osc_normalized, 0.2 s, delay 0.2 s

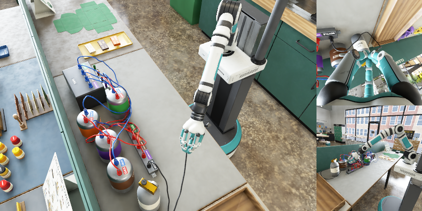R 622 480 268, 51 43 -75, 56 49 67, 9, tips 0 -13 148, 7 -2 145, 8 11 148, -7 8 147, -16 -4 148. Base. Camera 1008 910 1285, -30 -56 -78, -88 47 0

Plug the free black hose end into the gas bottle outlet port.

[-0.111, -0.216, -0.253, -0.203, 0.156, 0.076, 1.00, 0.000, 0.000, 0.000, 0.000, 0.000, 0.000, 0.000, 0.000, 0.000, 0.000, 0.000, 0.000, 0.000, 0.000, 0.000, 0.000, 0.000, 0.000]
